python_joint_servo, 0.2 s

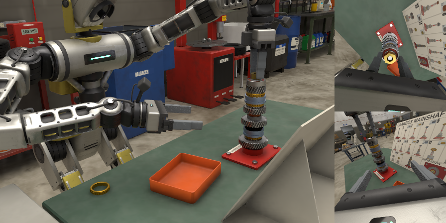R joints 65 46 -79 118 12 -19 -120, 488 8 933, 59 80 -15, 81 -59 0, 110. L joints 121 27 -115 59 -61 96 76, 549 221 1018, 0 -1 -100, 75 -67 0, 43. Torso joints 302. Base. Camera 991 -580 1217, -67 67 -33, 71 70 -4
right.servo_j([1.127, 0.803, -1.380, 2.063, 0.218, -0.337, -2.100])
right.gripper.move(0.110)
left.servo_j([2.111, 0.470, -2.014, 1.038, -1.062, 1.667, 1.327])
left.gripper.move(0.043)
torso.move(0.302)
base.move(0.000, 0.000, 0.000)

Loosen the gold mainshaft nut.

right.servo_j([1.126, 0.802, -1.380, 2.062, 0.217, -0.337, -2.100])
left.servo_j([2.105, 0.476, -1.995, 1.045, -1.081, 1.671, 0.872])
